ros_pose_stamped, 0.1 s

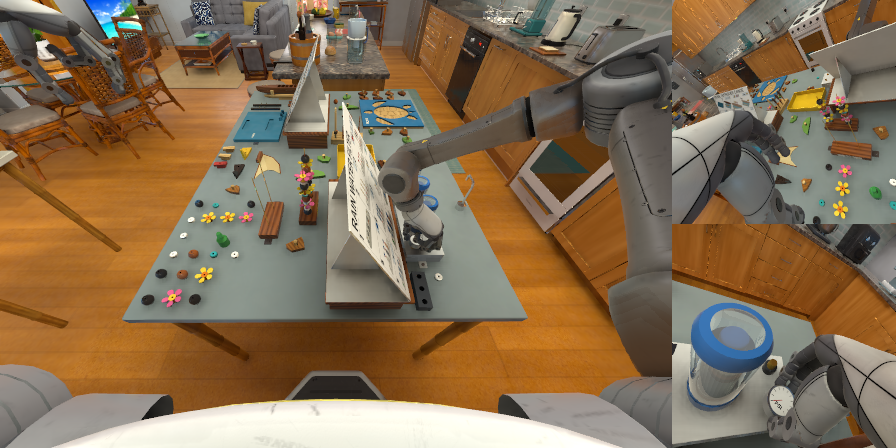R 505 -228 70, 7 5 -100, -52 -85 -8, 33, tips 15 26 134, 26 76 135, 7 75 135, -11 44 69. L 586 451 432, 0 0 -100, -71 70 0, 62, tips 12 -12 134, 26 -90 135, 6 -90 135, -11 -43 71. Base. Head 0 50. Camera 133 2 592, 64 0 -77, 0 -100 0
right_pose: {position: {x: 0.5049, y: -0.2280, z: 0.0697}, orientation: {x: -0.962, y: 0.270, z: -0.029, w: 0.033}}
right_gripper: {position: 0.0329}
right_thumb: {thumb_x: 0.0146, thumb_y: 0.0262, thumb_z: 0.1336}
right_index: {index_x: 0.0255, index_y: 0.0756, index_z: 0.1350}
right_middle: {middle_x: 0.0066, middle_y: 0.0749, middle_z: 0.1347}
right_ring: {ring_x: -0.0109, ring_y: 0.0436, ring_z: 0.0686}
left_pose: {position: {x: 0.5860, y: 0.4512, z: 0.4316}, orientation: {x: -0.385, y: 0.923, z: 0.000, w: 0.000}}
left_gripper: {position: 0.0616}
left_thumb: {thumb_x: 0.0122, thumb_y: -0.0120, thumb_z: 0.1341}
left_index: {index_x: 0.0255, index_y: -0.0898, index_z: 0.1355}
left_middle: {middle_x: 0.0065, middle_y: -0.0898, middle_z: 0.1350}
left_ring: {ring_x: -0.0106, ring_y: -0.0432, ring_z: 0.0710}
base: {forward: 0.0000, left: 0.0000, turn_left: 0.000}
head: {pan: -0.001, tilt: 0.874}

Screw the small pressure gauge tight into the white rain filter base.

right_pose: {position: {x: 0.5051, y: -0.2293, z: 0.0692}, orientation: {x: -0.910, y: 0.413, z: -0.034, w: 0.033}}
right_gripper: {position: 0.0176}
right_thumb: {thumb_x: 0.0155, thumb_y: 0.0415, thumb_z: 0.1299}
right_index: {index_x: 0.0246, index_y: 0.0676, index_z: 0.1332}
right_middle: {middle_x: 0.0061, middle_y: 0.0682, middle_z: 0.1329}
right_ring: {ring_x: -0.0109, ring_y: 0.0436, ring_z: 0.0655}
left_pose: {position: {x: 0.5859, y: 0.4510, z: 0.4317}, orientation: {x: -0.385, y: 0.923, z: 0.000, w: 0.000}}
left_gripper: {position: 0.0619}
left_thumb: {thumb_x: 0.0120, thumb_y: -0.0115, thumb_z: 0.1337}
left_index: {index_x: 0.0255, index_y: -0.0899, index_z: 0.1355}
left_middle: {middle_x: 0.0060, middle_y: -0.0895, middle_z: 0.1349}
left_ring: {ring_x: -0.0106, ring_y: -0.0432, ring_z: 0.0711}
base: {forward: -0.0001, left: 0.0001, turn_left: 0.000}
